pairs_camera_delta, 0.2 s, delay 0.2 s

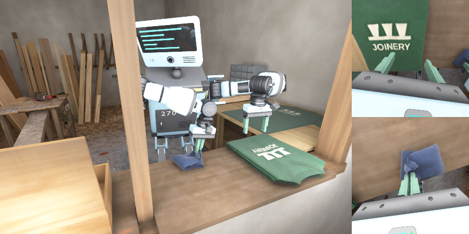R 103 156 805, -16 95 28, -94 -6 -34, 4. L 360 59 787, 4 94 34, -99 8 -10, 78. Base. Camera 477, -3 -94 -34

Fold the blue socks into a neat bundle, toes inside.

R: position x=+7 y=+10 z=+6 rotation rx=-0.5 ry=+0.5 rz=+0.9 grip=-1 | L: position x=+0 y=+0 z=+0 | base forward=+0 left=+0 turn_left=+0.0
